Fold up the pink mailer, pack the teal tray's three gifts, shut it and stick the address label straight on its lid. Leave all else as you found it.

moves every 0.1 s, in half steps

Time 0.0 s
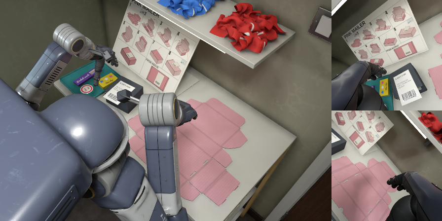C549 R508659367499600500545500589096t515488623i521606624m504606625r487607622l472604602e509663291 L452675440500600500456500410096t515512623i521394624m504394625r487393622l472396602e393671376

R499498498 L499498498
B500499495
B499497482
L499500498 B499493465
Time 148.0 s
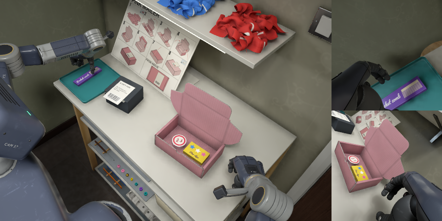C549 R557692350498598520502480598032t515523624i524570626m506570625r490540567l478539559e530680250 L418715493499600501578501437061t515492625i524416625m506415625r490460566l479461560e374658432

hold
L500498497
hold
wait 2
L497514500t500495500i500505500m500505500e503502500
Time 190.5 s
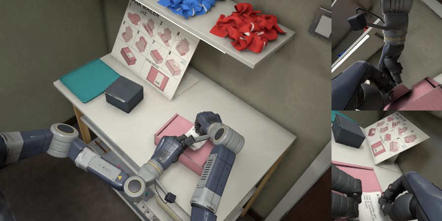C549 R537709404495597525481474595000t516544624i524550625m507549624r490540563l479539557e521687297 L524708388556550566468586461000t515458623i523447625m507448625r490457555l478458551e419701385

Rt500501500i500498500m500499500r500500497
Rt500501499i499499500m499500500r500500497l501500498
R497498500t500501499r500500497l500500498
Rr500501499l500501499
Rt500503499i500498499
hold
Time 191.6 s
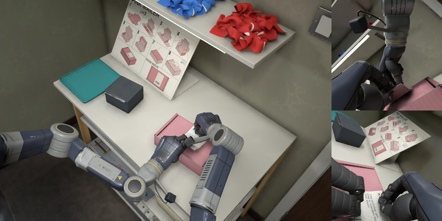C549 R537711404495597525481474595000t515542624i524551625m506550625r490541560l479540555e521688298 L524708388556550566469587461000t515459623i523448625m507448625r490457555l478458551e419701385

R497528500
R497530500t501513495i498492497m500494497
Rt502522489i496487494m499488493r500501499
R497528503497498500500t503525487i495484493m498486492r500501498l500500498 Li499505498
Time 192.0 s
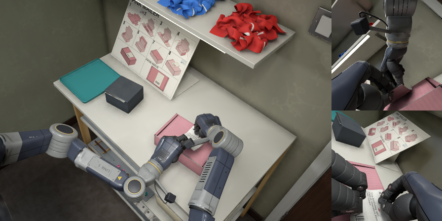C549 R537712404495596527481473594000t515547622i524551625m506549624r490541560l479540554e520689297 L523707388556550566469587461000t515459623i523448625m507448625r490457555l478458551e419701385

Rt503525487r500501497
hold
Rr499501498l500501498 Lt500494498i500503499m499504498
Rr499501498 L500496500t501500500i500501500m500501500
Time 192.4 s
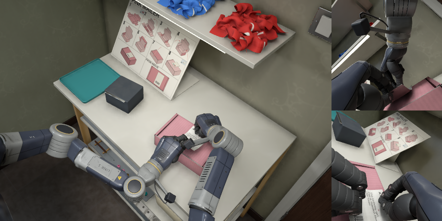C549 R537712404495596527480473594000t517548622i524552626m507549624r490542557l478541552e520689298 L523707388556550566469587461000t515459623i523448625m507448625r490457555l478458551e419701385

L499494498t500502500i500498500m500498500
L497494497t500503500i500497500m500497500
L495496497t500503500i500495500m500496500
L493494495t500506500i500493500m500491500r500501502l500501501
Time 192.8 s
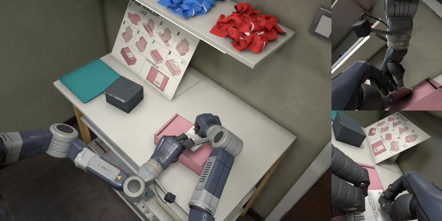C549 R537712404495596527481473594000t517548622i524552626m507549624r490543556l478541551e520689298 L523707388556550566469587461005t515465624i523444625m507444626r490457556l478458551e419701385

L495494494t500507500i500493501r500502506l501503503
Lt500506500r500501505l501503504
L496496495t500504499r500501503l501501505
Lr500501505l500500503
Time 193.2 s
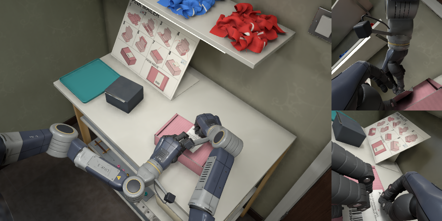C549 R537712404495596527481473594000t517548622i524552626m507549624r490543556l478541551e520689297 L523706388556550566469587461019t515473624i523438626m507438625r490459561l479461556e419701385

Ll500500502
L495496494r500500504l500500502
L492494491t501499500
L488496486l500500502
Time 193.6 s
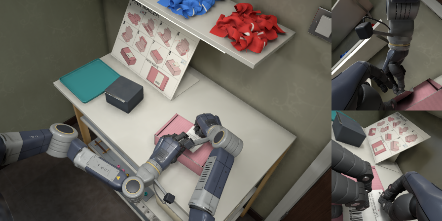C549 R537712404495596527481473594000t517548622i524552626m507549624r490543556l478541551e520689297 L522706387556550566469587461020t515473624i523438626m507438625r490460566l478461558e419701385

L486496483t500497500
L487500488t500497500
L485502486
L484502482e500502500
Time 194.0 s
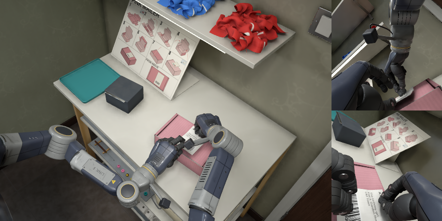C549 R537712404496596527481473594000t517548622i524552626m507549624r490543556l478541551e520689298 L519706383556550566469587461017t516470624i523438626m507438625r490460566l478461559e418703384

L481500477
L483498480
L491500492
hold
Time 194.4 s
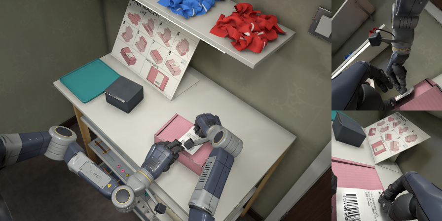C549 R537712404496596527481473594000t517548622i524552626m507549624r490543556l478541551e520689298 L516705379556550566469587461016t516470624i523438626m507438625r490460566l478461559e417704384

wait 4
L501502502
hold
hold
L500500503
hold
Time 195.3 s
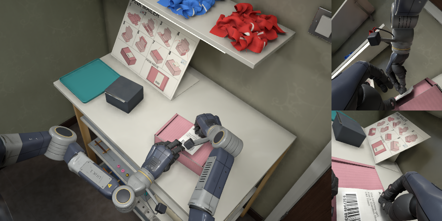C549 R537712404496596527481473594000t517548622i524552626m507549624r490543556l478541551e520689298 L517706380556550566469587461016t516470624i523438626m507438625r490460566l478461559e417704384

R497524500 L497500503t499504501i500495500m500495500
R496512501 L488494508t499512501i500486500m500487500
R494498500 L476488515t500514500i500485500m500486500
R491490492 L456476525
